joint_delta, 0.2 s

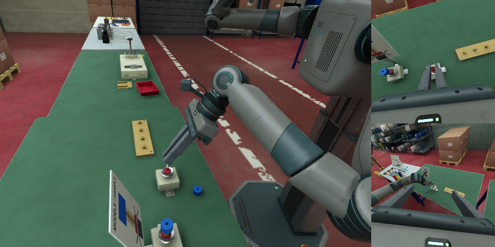R joints 82 31 -34 141 -99 90 68, 467 -24 466, 47 71 -53, 66 -68 -33, 128. L joints 43 47 -42 120 -142 94 56, 648 316 103, 54 7 -84, 13 -99 0, 12. Torso joints 781. Camera 632 749 496, -5 -84 -54, -100 1 6

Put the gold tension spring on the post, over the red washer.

L495500498498495494500497
